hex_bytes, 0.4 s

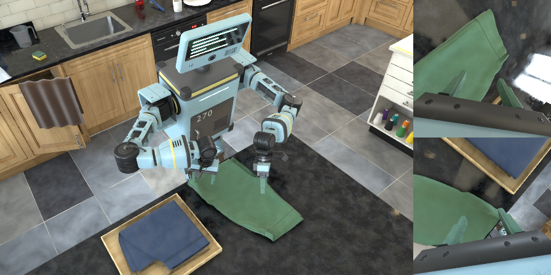R -62 1160 949, -12 99 2, -99 -12 11, 70. L 196 1162 903, 0 90 -45, -23 -43 -87, 70. Base. Camera 2229, -3 69 72, 100 4 0

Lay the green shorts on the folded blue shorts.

8806AA7C58E178CADF5DA78464C6F69587174F85D7800800800
